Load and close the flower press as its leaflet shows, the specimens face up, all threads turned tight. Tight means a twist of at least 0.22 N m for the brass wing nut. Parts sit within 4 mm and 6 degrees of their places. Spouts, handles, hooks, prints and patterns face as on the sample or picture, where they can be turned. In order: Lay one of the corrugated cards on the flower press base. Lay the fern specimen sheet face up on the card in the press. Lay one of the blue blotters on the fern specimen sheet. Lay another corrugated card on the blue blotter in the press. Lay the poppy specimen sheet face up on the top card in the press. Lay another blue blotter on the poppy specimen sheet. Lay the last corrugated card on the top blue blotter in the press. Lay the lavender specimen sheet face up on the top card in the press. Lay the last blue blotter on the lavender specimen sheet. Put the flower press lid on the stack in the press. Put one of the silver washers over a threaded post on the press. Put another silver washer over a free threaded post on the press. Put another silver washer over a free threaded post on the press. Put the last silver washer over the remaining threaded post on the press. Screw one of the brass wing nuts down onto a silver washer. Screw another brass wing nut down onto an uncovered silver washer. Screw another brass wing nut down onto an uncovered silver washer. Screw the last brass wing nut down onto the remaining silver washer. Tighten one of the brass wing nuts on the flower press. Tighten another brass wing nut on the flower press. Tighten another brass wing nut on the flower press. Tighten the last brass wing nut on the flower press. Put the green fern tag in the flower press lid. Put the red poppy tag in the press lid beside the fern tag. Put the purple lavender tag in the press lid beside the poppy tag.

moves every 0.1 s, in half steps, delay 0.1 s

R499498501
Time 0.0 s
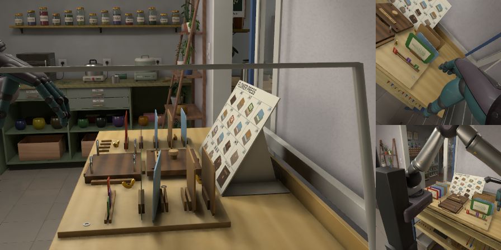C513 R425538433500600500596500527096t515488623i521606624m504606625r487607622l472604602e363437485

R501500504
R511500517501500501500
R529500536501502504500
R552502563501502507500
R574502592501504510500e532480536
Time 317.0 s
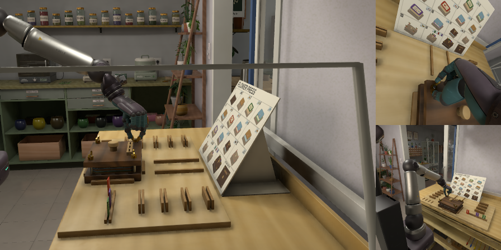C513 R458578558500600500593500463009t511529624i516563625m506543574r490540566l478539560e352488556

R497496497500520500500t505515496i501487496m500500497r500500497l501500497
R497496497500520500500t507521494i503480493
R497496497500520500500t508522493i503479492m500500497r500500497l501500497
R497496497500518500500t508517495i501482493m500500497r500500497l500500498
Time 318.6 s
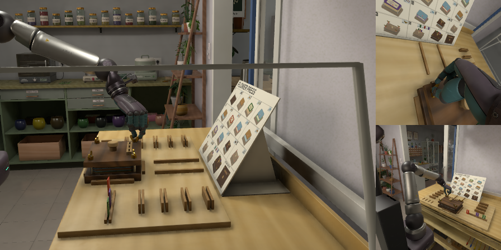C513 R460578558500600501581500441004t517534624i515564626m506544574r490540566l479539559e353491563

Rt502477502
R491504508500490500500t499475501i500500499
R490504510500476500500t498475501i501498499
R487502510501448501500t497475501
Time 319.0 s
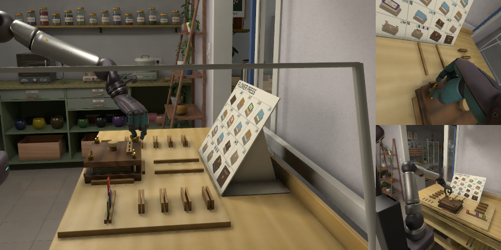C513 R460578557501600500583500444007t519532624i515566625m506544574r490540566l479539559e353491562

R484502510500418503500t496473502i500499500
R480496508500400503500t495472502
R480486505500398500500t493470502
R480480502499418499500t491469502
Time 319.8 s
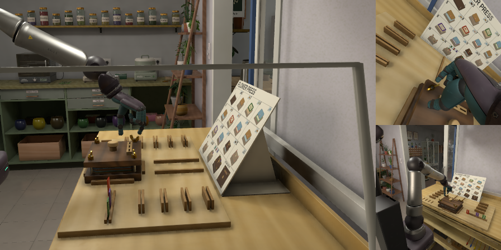C513 R457575559500600500600500510031t511508625i515565625m506544574r490540566l479539559e352483539

Rt504520499
Rt502511499
hold
hold
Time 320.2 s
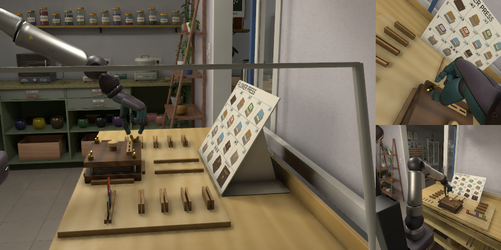C513 R457574559500600500599500510011t515528625i515565625m506544574r490540566l479539559e353483538

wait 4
R499500496t500503499i500498499
R499504496501502499500t501513496i502488496m500500498r500501498l500500499
R499508496501504499500t500505499i500496499m500500499r500501500l500499500
R497512497t501514495i502487496m500500498r500501498l500500499
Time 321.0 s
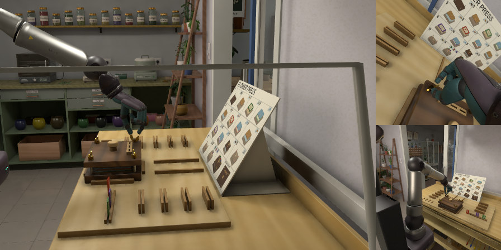C513 R457575559500600500600500509000t515537622i516557623m506544573r491540565l479539559e353483539

R497514497500504500500t503523490i504479491m500500497r500500497l500500497
R497514497500504500500t500493502i499507502m500500502r500500501l500500501
R497512497500512500500i498510504m500500502
R497508497500538500500t499488503i498510503l500500502
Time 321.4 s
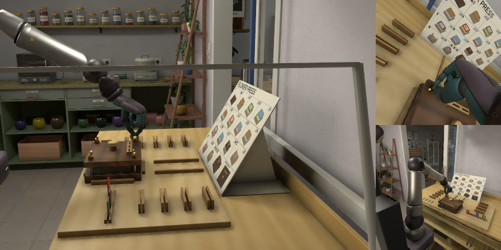C513 R458578558500600500600500506000t515537623i516559624m506544574r491540565l479539559e354484540

R496504498500560500500m500500501
R499500501499566499500t500496501
R500496500499560499500t501499501
R500496497500554497500
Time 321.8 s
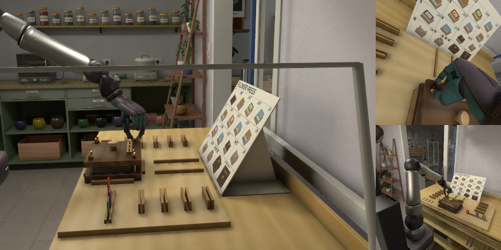C513 R457578559500600500597500474009t513529624i515563625m506544575r491541566l478539559e352486551

R499498496500552497500
R499498496499552499500t504502500
R499498496500552500500t506503500i499500501
R497498494500552500500t509503500
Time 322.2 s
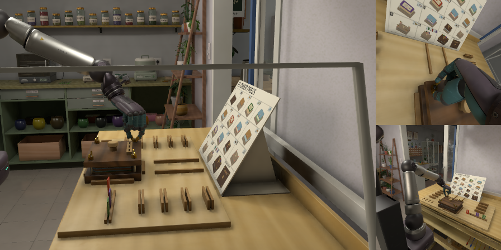C513 R458578559501600500585500448009t507529624i517563625m506544575r491541566l478539559e352490560

R497498494500550500500t512504500
R494500494499540501500t515504500
R494500494499530501500t519505500
R494500494499524501500t521505500i497500499
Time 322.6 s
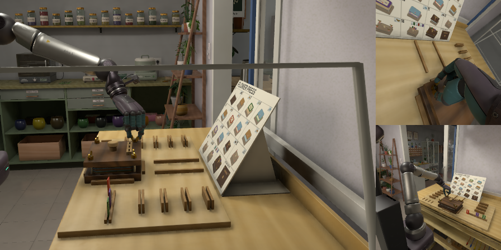C513 R458578559501600500572499431008t504529624i518562626m506544575r491541566l478539559e353493567

R494500494500522503500t523505499
R497498497500496500500t524506499i496500499
Rt525506499
Rt526507498
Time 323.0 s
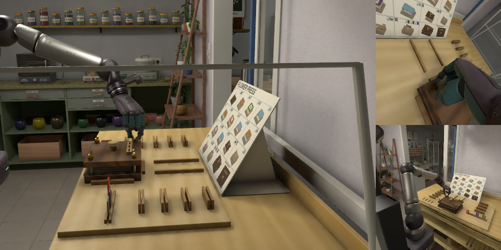C513 R458578559502600500571499430009t507529624i517563626m506544575r491541566l478539559e353494567

Rt527507498i496499499
hold
Rt525506498i495500499
R499496499500496500500t525506497
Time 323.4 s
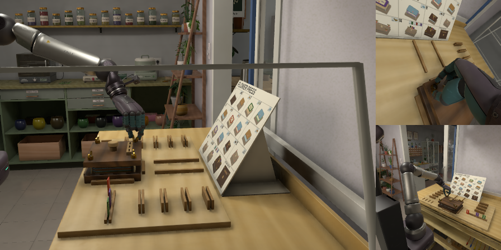C513 R458578559502600500573499431009t511530624i516564625m506544575r491541566l478539559e353493566

R499496499500482500500i495501499
R499494499500456503500t525505497
R499492499500428503500t525505497
R497486500500408503500
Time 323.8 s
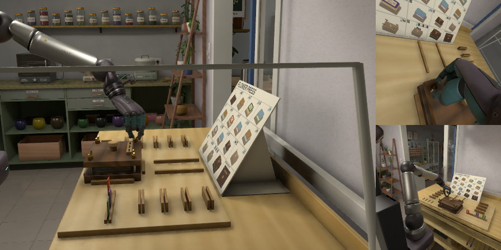C513 R457578558500600500586500449009t518530624i515564625m506544575r491541566l478539559e352490560

R496478504500400500500
R493470504500400500500t515504498
R486466502500404497500t494505499i500495499m500500499
R479470495500408497500t484504500i501492498m500500497r499500498l501500498
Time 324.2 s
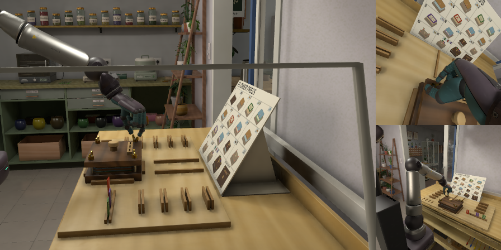C513 R456575559498600500600502502005t533533622i515564625m506544574r491541566l478539559e352483541

R470472492500408497500t484504500i501492498r499500497l501500497
R463476493500408497500t491494502i499503501m500500501r500500501l500500501
R459480495501404499500i499506502r500500502l500500502
R452486496503398500500
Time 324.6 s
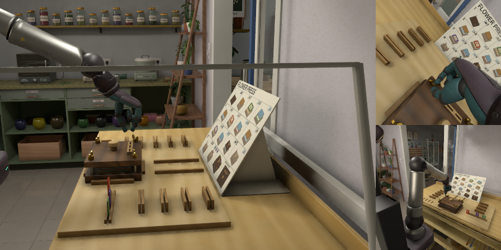C513 R451572558499600498586502551007t516531624i515563625m506544574r490540566l479539559e351482529

R446490496504388499500
R441494496504378499500
R439496494504372499500
R436498494503370500500e558518486
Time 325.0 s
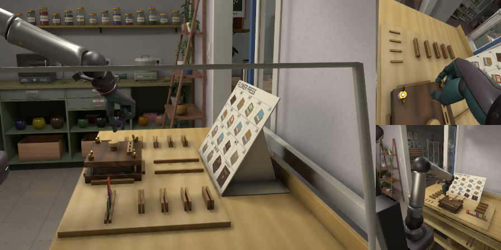C513 R443571557500600498537501593010t515529625i515564625m506544574r490540566l479539560e355483524

R435502493501368501500
R435506493501370501500
R437512491501374504500
R445514492501390504500
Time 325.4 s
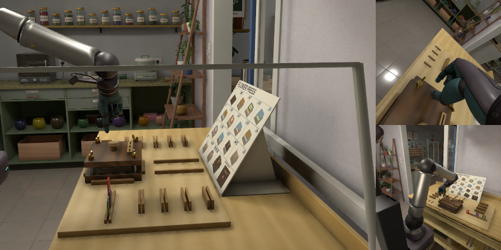C513 R433572556502600500466501594010t515529625i515564625m506544574r490540566l479539560e364486522

R456514492500414503500
R470510495500442503500
R482506495499468501500
hold
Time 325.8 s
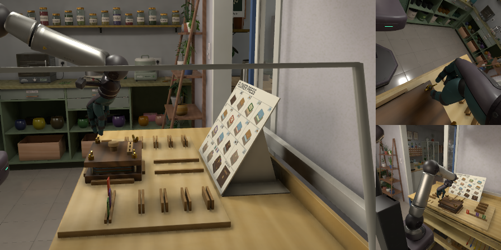C513 R427574555501600500433500574010t515529625i515564625m506544574r490540566l479539560e369488522

hold
hold
hold
R499502499t500502500i500499500
R499506499
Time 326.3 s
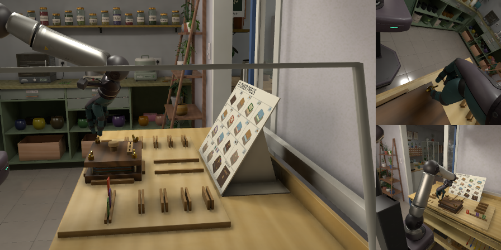C513 R427574555500600500431501572010t515529625i515564626m506544574r490540566l479539560e369488522

R499510499501502501500
R499512499i500499500
R500514497
R500514497500502500500
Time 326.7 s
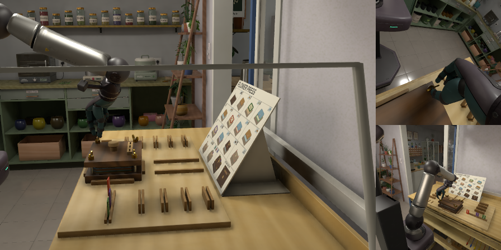C513 R427576555500600500432500573008t515530625i515563626m506544574r490540566l479539560e370488522

R499514499500504500500
R499512499500518500500
R499508499500552500500
R500504500500590500500
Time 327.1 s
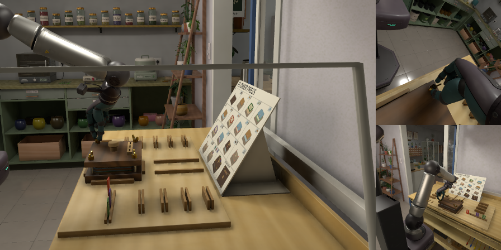C513 R427578555499600500440500580007t515530625i515563626m506544574r490540566l479539560e370488522

R499500499500616500500
R499498499501628499500
R499498499501630499500
R499498499501632499500t502502500
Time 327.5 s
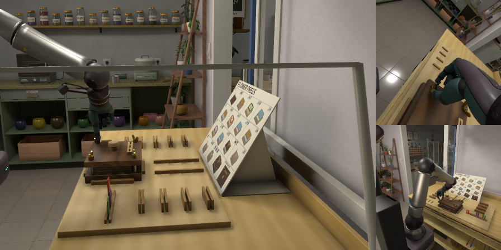C513 R427578555500600500502500600008t514530625i515563626m506544574r490540566l479539560e355482522

R499498499500632500500
R497498497501628499500t503502499
R497498497500610497500t503502499
R497498497500590497500
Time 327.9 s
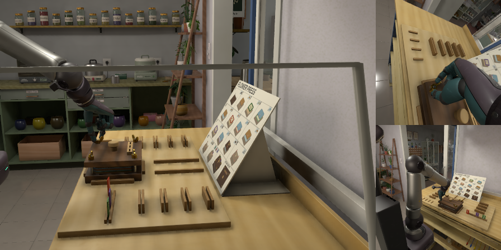C513 R427578555499600500567501574007t514531624i515563626m506544574r490540566l479539560e338480524

R499498499500576497500
R500498500500570497500
R499496501500564497500t503501500
R499496501501558499500i500498499
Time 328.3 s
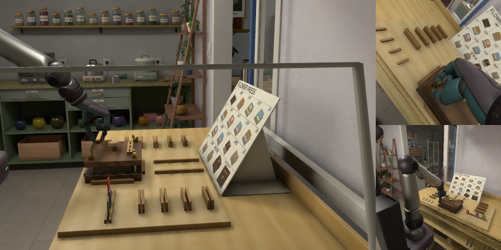C513 R427579555500600499591501541007t514531624i515564626m506544574r490540566l479539560e331479524

R499496501501556499500
R500498500501556499500
R500498500500556500500t504501500
R500498500500554500500t504502500i500497499
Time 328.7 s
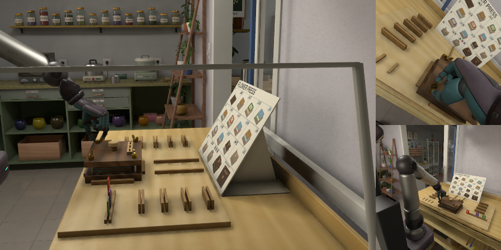C513 R427579555500600500599500512008t513531624i516564625m506544574r490540566l479539560e330479524

R501496499499552499500t503507498i501492498m500500498r500500498l500500499
R500496497500552497500t504513496i502486496m500500497r500500497l501500497
R500496497500552497500t504517495i502483495m500500497
R500496497500552500500i502485495m500500497r500500497l501501497
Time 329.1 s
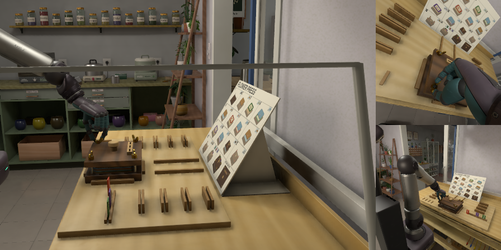C513 R427578555500600500599500483003t511534623i516560625m507544572r490540564l479539557e332479524

R499496496500552500500t505512497i501488496m500500497r500500497
R497498497500552500500t506504499i500493497m500500497l500500498
R496498496500550500500t503496502i499502501m500500497r500500497l500500498
R496500496500550500500t502495502i499504501m500500497l500500498
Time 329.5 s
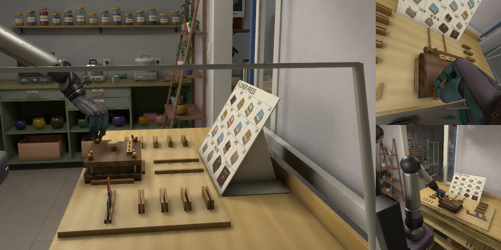C513 R428578556500600500590500456000t513542621i517553622m507544568r490540561l479540555e337479525

R497500494500550500500t502494502i499505502m500500497r500501498l500501498
R496502493499550501500t502493502i499506502m500500499l500501500
R496502493499552501500t502492502i498507502m500500502r500501501l500500501
R493502493499552501500m500500503r500500502l500499502
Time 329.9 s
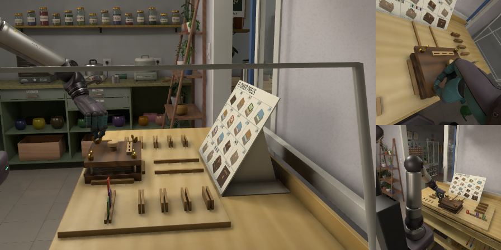C513 R428578556501600500575500434000t513541621i517553623m507544566r490541559l478541554e344480527

R493502493499552501500t502492502m500500504r500500503l501499503
R493502490499552501500t501494502i498510503m500500506r500499505l501499505
R497498494500486500500i497511503r500499505
Ri497512503m500500504r500499503l500500502
